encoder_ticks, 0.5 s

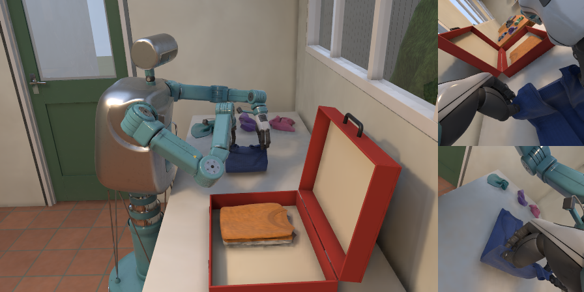R joints 62 16 -52 118 60 -89 4, 405 26 139, 0 -1 -100, 25 97 -1, 1, tips 16 40 123, 21 56 125, 4 56 124. L joints 86 28 -74 87 90 -60 -21, 552 26 139, 2 -6 -100, -26 96 -6, 1, tips 17 -41 123, 22 -57 126, 5 -57 125. Torso joints 237. Base. Camera 408 -1443 749, -3 92 -38, 100 1 -5
2755,2233,1453,3392,2731,1031,2094,1,16,40,123,21,56,125,4,56,124,3031,2365,1208,3041,3073,1365,1812,1,17,-41,123,22,-57,126,5,-57,125,237,0,0,2048

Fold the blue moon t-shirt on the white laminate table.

2834,2182,1413,3347,2752,1027,2148,0,17,55,116,20,44,120,4,51,122,3038,2418,1238,3067,3113,1344,1785,0,17,-57,116,21,-42,120,5,-52,123,239,0,0,2048
